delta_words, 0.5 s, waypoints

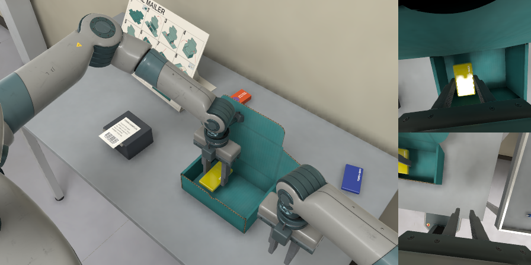R 175 850 385, 0 100 0, 77 0 -64, 30. L 39 976 686, 0 100 0, 77 0 -64, 54. Base. Camera 1038, -1 75 66, 100 1 0

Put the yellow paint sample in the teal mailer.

R right 0 L down 43 tipaway 0 open 11 B500500500
